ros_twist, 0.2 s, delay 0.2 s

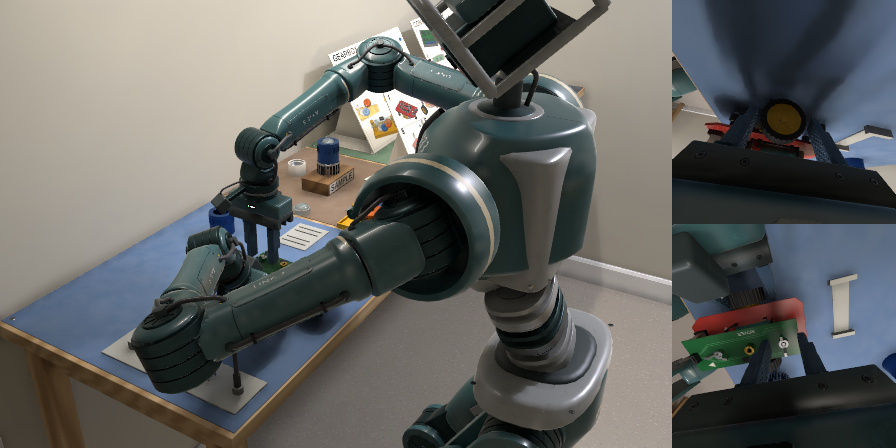R 444 35 98, 1 0 -100, 100 0 1, 37. L 400 103 34, 0 -54 -84, 100 0 -1, 70. Base. Camera -257 911 745, 47 -75 -47, -85 -52 0

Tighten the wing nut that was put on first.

right_twist: {linear: {x: 0.000, y: 0.000, z: 0.001}, angular: {x: 0.01, y: 0.01, z: 0.01}}
right_gripper: {position: 0.000}
left_twist: {linear: {x: 0.000, y: 0.000, z: 0.000}, angular: {x: 0.00, y: 0.00, z: 0.00}}
left_gripper: {position: 0.070}
cmd_vel: {linear: {x: 0.000, y: 0.000}, angular: {z: 0.00}}
